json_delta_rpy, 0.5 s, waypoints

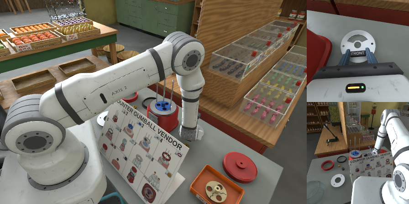R 653 100 20, 52 44 -73, 64 -77 -1, 47. Base. Camera 191 -361 722, 34 70 -63, 91 -42 2

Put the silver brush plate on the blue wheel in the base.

{"arm": {"position": {"x": -2.3, "y": 3.7, "z": 53.1}, "rotation": {"roll": 0.0, "pitch": -0.4, "yaw": 0.5}, "grip": 0.34}, "base": {"forward": 0.1, "left": 0.0, "turn_left": 0.0}}
